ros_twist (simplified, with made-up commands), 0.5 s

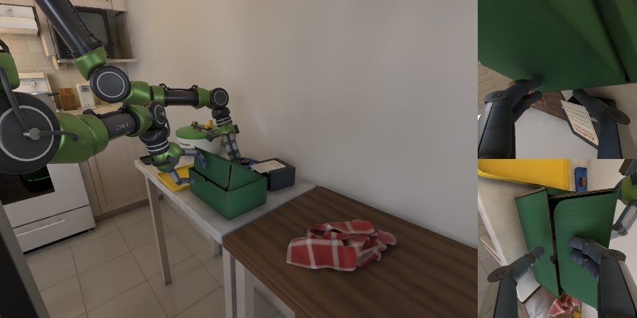R 428 105 115, 75 18 -63, 61 15 78, 38, tips 0 -29 145, 12 26 146, -12 26 146. L 583 142 115, -4 -73 -68, 44 60 -67, 47, tips 0 33 146, 12 -32 147, -12 -31 146. Base. Camera 250 -603 436, 39 85 -36, 91 -42 -2

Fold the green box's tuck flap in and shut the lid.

right_twist: {linear: {x: -0.013, y: -0.003, z: -0.027}, angular: {x: 0.00, y: 0.00, z: 0.01}}
right_gripper: {position: 0.041}
right_thumb: {thumb_x: 0.000, thumb_y: 0.000, thumb_z: 0.000}
right_index: {index_x: 0.000, index_y: 0.006, index_z: 0.002}
right_middle: {middle_x: 0.000, middle_y: 0.006, middle_z: 0.002}
left_twist: {linear: {x: -0.006, y: -0.002, z: -0.004}, angular: {x: 0.09, y: -0.14, z: -0.03}}
left_gripper: {position: 0.047}
left_thumb: {thumb_x: 0.000, thumb_y: 0.000, thumb_z: 0.000}
left_index: {index_x: 0.000, index_y: 0.000, index_z: 0.000}
left_middle: {middle_x: 0.000, middle_y: 0.000, middle_z: 0.000}
cmd_vel: {linear: {x: 0.000, y: 0.000}, angular: {z: 0.000}}
